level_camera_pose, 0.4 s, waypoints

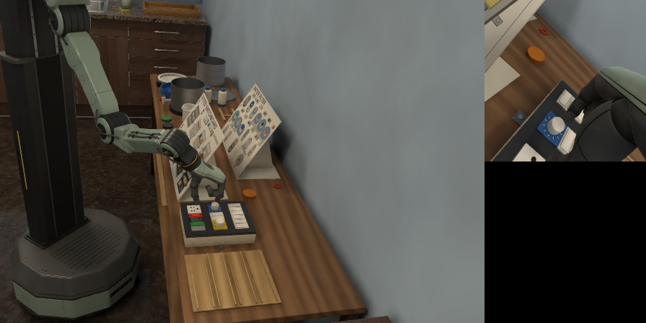R -20 829 1185, 1 100 -3, 93 0 36, 33, tips 19 20 149, 20 92 150, 8 52 89, -13 48 80. Base. Camera 927, 6 49 87, 99 -12 0
R495707546501600497593500536033t500500500i500500500m500500500r500500500 B500500500

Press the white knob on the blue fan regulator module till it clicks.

R493711545501600498593500536033i500500501 B500500501
